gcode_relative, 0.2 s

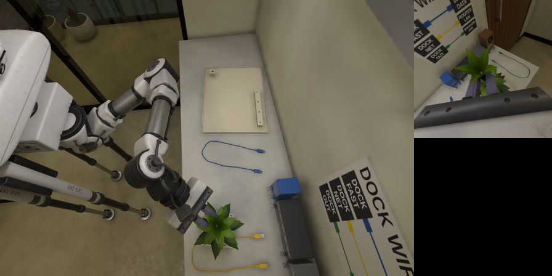R 699 -324 369, 62 -48 -62, -62 -79 0, 13. Base. Camera 704 -344 906, -3 43 -90, 100 -4 -5

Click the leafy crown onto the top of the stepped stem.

G91 G1 X-0.9 Y-0.3 Z-5.5 A0.0 B0.0 C0.0 S0.0
